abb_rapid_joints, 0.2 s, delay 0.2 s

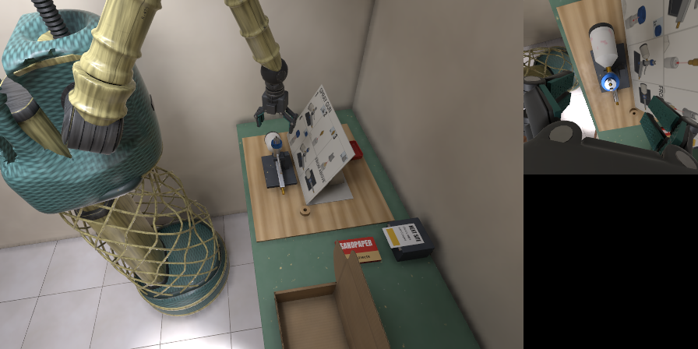R joints 144 -6 10 123 -2 -21 143, 604 -110 267, 1 0 -100, 77 -64 0, 112. Torso joints 836. Base. Camera 319 -926 1014, 16 63 -76, 95 -32 -6
MoveAbsJ [144.4,-6.4,10.0,122.6,-2.1,-21.0,143.4], vmax, fine, tool0;
g_MoveTo 112.0;
Set_torso [836.3];
Set_base [0.0,0.0,0.0];

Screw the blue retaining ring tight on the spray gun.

MoveAbsJ [147.7,-5.2,10.7,122.6,-3.3,-24.7,142.1], vmax, fine, tool0;
